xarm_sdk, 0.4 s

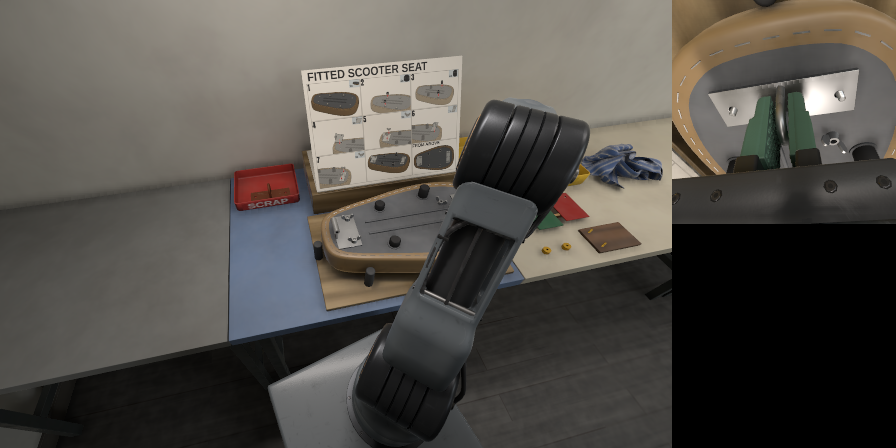R 327 -387 115, 0 0 -100, -97 23 0, 11. Base. Camera 9 134 647, 58 -28 -77, -43 -90 0
arm.set_servo_cartesian([327.1, -387.4, 115.0, -179.9, -0.2, -103.6])
arm.set_gripper_position(100)
base.move(0.0, 0.0, 0.0)

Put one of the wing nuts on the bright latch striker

arm.set_servo_cartesian([327.1, -387.6, 113.6, -179.8, 0.0, -103.6])
arm.set_gripper_position(216)
